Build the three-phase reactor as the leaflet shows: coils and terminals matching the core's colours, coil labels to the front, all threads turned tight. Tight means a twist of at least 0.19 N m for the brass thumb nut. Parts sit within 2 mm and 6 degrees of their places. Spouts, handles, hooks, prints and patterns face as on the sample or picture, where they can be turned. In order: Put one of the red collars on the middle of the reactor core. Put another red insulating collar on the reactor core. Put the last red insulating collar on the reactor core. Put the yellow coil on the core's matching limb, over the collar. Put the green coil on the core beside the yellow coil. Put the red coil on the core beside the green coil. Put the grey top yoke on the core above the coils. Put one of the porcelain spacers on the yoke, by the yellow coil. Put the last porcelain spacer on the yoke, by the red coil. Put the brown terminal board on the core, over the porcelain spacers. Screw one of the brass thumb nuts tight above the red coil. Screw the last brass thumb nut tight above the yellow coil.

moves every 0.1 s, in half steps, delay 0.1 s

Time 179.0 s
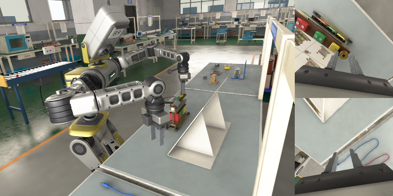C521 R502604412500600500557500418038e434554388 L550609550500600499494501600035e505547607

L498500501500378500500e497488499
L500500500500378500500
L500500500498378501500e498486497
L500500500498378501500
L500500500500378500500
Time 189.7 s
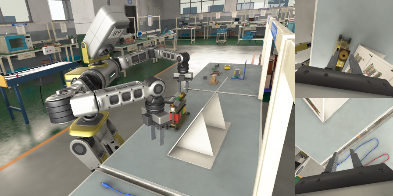C521 R502604412500600500557500418038e434554388 L550609550500600500596500472034e506552608

L500500500500384500500
L500500500500384500500e499492498
L500500500500384500500
L500498500500386500500
L500500500500386500500e501490494
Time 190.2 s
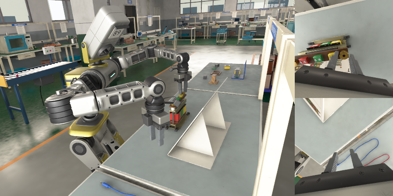C521 R502604412500600500557500418038e434554388 L550609550501600500572500570034e506549607

L500500500500384500500
L500500500498384501500
L500500500498384501500e499490498
L501500502500384500500
L500498500500384500500
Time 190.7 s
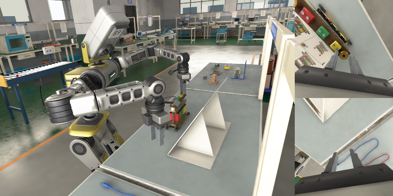C521 R502604412500600500557500418038e434554388 L550609550500600500475500597034e505547607

L500500500500384500500e498488497
L500500500500384500500
L500500500500384500500
L500500500500384500500e498488497
L500500500500384500500
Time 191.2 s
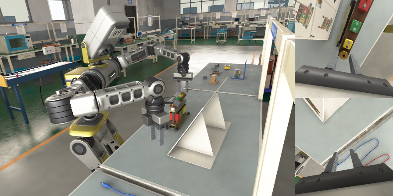C521 R502604412500600500557500418038e434554388 L550609550500600500403500525034e505545606

L499500498500392500500
L500500500500432500500
L500500500500474500500
hold
hold
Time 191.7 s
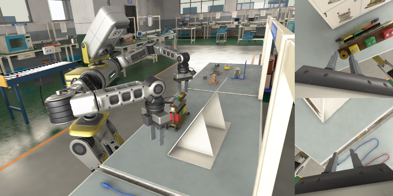C521 R502604412500600500557500418038e434554388 L550609550500600500407500464034e505543606

L500500500500502500482
hold
hold
hold
L500500500500508500500
